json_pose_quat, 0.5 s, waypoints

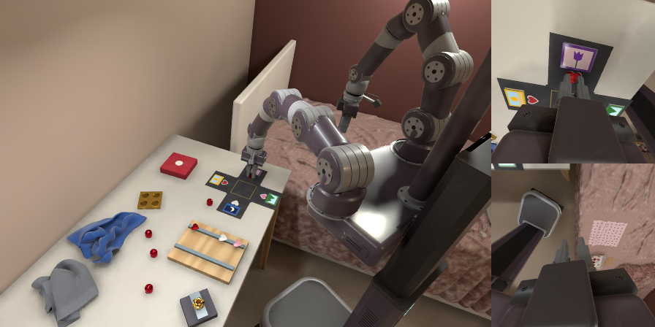R 346 -239 1035, 0 0 -100, 66 -75 0, 20. L 532 38 783, 0 0 -100, -86 -52 0, 12. Base. Camera -216 736 1676, 58 -51 -63, -60 -79 9
{"right": {"position": [0.346, -0.239, 1.035], "rotation": [0.002, -0.935, -0.355, 0.002], "gripper": 0.020}, "left": {"position": [0.532, 0.038, 0.783], "rotation": [0.002, -0.871, 0.491, -0.001], "gripper": 0.012}, "base": [0.000, 0.000, 0.000]}

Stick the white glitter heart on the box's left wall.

{"right": {"position": [0.346, -0.239, 1.036], "rotation": [0.001, -0.935, -0.355, 0.001], "gripper": 0.019}, "left": {"position": [0.471, 0.122, 0.843], "rotation": [0.000, -0.958, 0.288, 0.001], "gripper": 0.043}}
